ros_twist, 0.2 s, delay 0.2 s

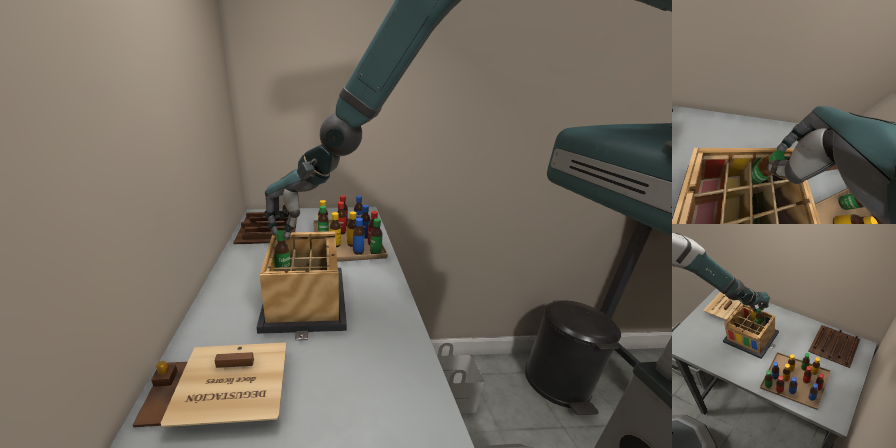R 285 621 962, -15 12 -98, 60 80 1, 6, tips 15 32 124, 16 62 126, 6 44 68. Base. Camera -320 537 1254, 91 -5 -42, -6 -100 -1

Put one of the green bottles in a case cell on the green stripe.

twist: {linear: {x: 0.000, y: -0.008, z: -0.087}, angular: {x: 0.51, y: 0.43, z: -0.63}}
gripper: {position: 0.000}
thumb: {thumb_x: 0.000, thumb_y: 0.000, thumb_z: 0.000}
index: {index_x: 0.000, index_y: 0.000, index_z: 0.000}
middle: {middle_x: 0.000, middle_y: 0.000, middle_z: 0.000}
cmd_vel: {linear: {x: 0.000, y: 0.000}, angular: {z: 0.00}}
